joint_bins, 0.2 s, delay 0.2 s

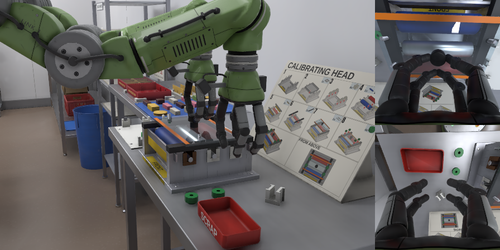R joints 14 -16 60 67 123 144 19, 465 -295 138, 0 1 -100, 1 100 1, 37, tips 18 -27 147, 18 27 146, -18 26 146, -18 -27 147. L joints -27 9 38 61 127 140 62, 506 -15 129, 0 0 -100, 1 100 0, 23, tips 18 20 145, 18 -19 146, -18 -5 146, -18 4 146. Torso joints 848. Base. Camera 98 -925 381, 36 89 -27, 93 -38 0

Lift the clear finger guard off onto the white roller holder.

128 127 128 129 128 128 128 75 128 128 128 128 128 128 128 128 128 128 128 128 129 125 142 124 119 140 118 18 128 128 128 128 128 128 128 128 128 128 128 128 128 128 128 128
